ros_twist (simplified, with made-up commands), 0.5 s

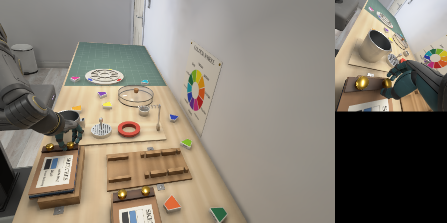R 318 -347 876, 0 -1 -100, 63 78 0, 30, tips 12 18 105, 20 60 105, 5 61 105. Base. Camera 437 -879 1350, 29 79 -54, 95 -27 13

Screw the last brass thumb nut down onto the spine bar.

twist: {linear: {x: 0.000, y: 0.000, z: 0.001}, angular: {x: 0.00, y: 0.00, z: 1.27}}
gripper: {position: 0.014}
thumb: {thumb_x: 0.000, thumb_y: 0.015, thumb_z: 0.000}
index: {index_x: 0.000, index_y: -0.014, index_z: 0.000}
middle: {middle_x: 0.002, middle_y: -0.018, middle_z: 0.000}
cmd_vel: {linear: {x: 0.000, y: 0.000}, angular: {z: 0.000}}
